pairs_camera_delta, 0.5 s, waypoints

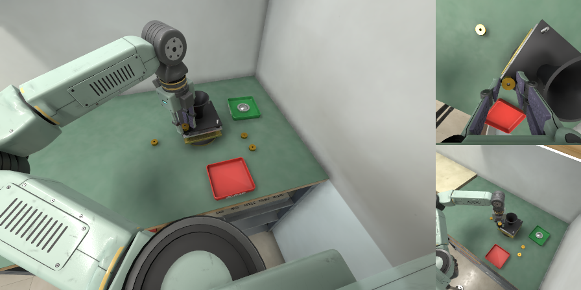R -106 -64 559, 2 59 81, 63 -63 45, 31. Base. Head -15 52. Camera 520, 0 -62 -79

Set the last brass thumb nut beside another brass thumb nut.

position x=+0 y=+0 z=+0 rotation rx=+1.3 ry=+37.0 rz=+51.1 | base forward=+0 left=+0 turn_left=+0.0
